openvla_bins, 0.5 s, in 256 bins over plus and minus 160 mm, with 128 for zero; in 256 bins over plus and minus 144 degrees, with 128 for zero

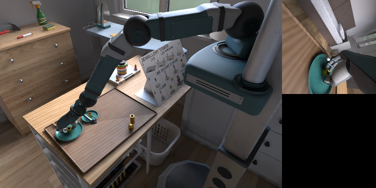R -355 173 900, -18 52 83, -88 29 -38, 21, tips 15 28 125, 24 64 126, 7 65 125. Base. Camera 1534, 0 -79 -61

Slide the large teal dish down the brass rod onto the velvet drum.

131 98 114 128 128 128 8 129 137 125 127 122 126 128 122 126 128 128 128
